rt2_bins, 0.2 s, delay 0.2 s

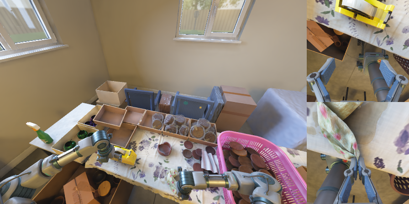R 317 -175 741, -3 1 -100, 1 -100 -1, 2. L 449 225 922, 0 0 -100, 0 -100 0, 96. Base. Head -3 37. Camera 139 -4 1591, 79 -4 -61, -5 -100 0

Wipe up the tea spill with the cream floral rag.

0 122 115 128 128 128 128 242 128 128 128 128 128 128 0 128 128 128 128 128
